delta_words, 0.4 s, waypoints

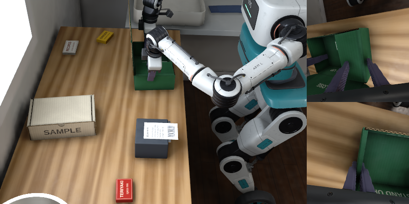R -2 1003 1476, -7 100 2, 7 2 -100, 9. L 16 941 1249, -8 89 44, 6 45 -89, 53. Base. Camera 1024, 2 66 75, 100 -3 0

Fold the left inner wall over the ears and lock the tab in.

R right 1 down 5 away 1 tipaway 2 tipright 1 close 9 L left 2 down 41 away 1 tipnear 25 tipright 1 close 15 B500500500
